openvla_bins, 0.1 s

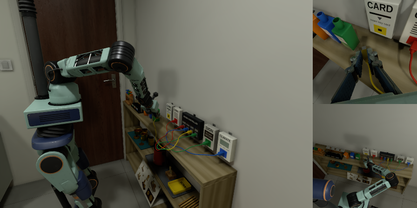R 2 80 1196, 28 46 85, 92 12 -37, 14. Base. Camera 501, 0 -96 -28

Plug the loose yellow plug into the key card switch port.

130 127 130 127 143 133 0 128 128 128
